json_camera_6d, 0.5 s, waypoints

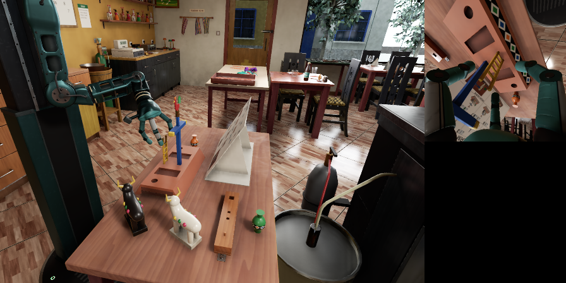R -209 -12 936, 30 89 34, -24 -27 93, 84, tips 0 -50 152, 44 25 152, -43 25 153. Base. Camera 558, 3 -90 -44
{"arm": {"position": [-0.209, -0.012, 0.936], "rotation": [-0.922, 0.365, -0.129, -0.239, -0.274, 0.932], "gripper": 0.084, "thumb": [0.000, -0.050, 0.152], "index": [0.044, 0.025, 0.152], "middle": [-0.043, 0.025, 0.153]}, "base": [0.000, 0.000, 0.000]}

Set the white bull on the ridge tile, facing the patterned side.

{"arm": {"position": [-0.227, -0.090, 0.815], "rotation": [-0.881, 0.470, -0.056, -0.138, -0.143, 0.980], "gripper": 0.084, "thumb": [0.000, -0.051, 0.152], "index": [0.044, 0.025, 0.152], "middle": [-0.043, 0.025, 0.153]}, "base": [0.000, 0.000, 0.000]}
